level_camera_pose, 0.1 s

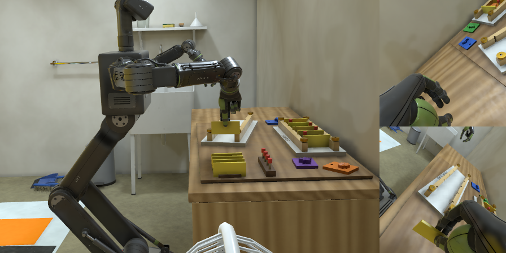R 117 309 1509, 0 100 3, 9 -3 100, 2, tips 15 39 124, 24 56 126, 6 56 125, -10 43 56, -22 42 51. L 93 260 2267, 0 100 0, -100 0 10, 16, tips 15 -31 124, 24 -62 125, 6 -62 125, -10 -40 66, -21 -39 59. Base. Camera 445, -1 21 98, 100 3 0
R529577627500600503509497600002t500500500i500500500m500500500r500500500l500500500 L523565817500600500400500510016t500500500i500500500m500500500r500500500l500500500 B500500500

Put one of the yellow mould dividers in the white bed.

R530577640500600504513496599000t501512496i499494498m499495498r500501500 Lm500501500
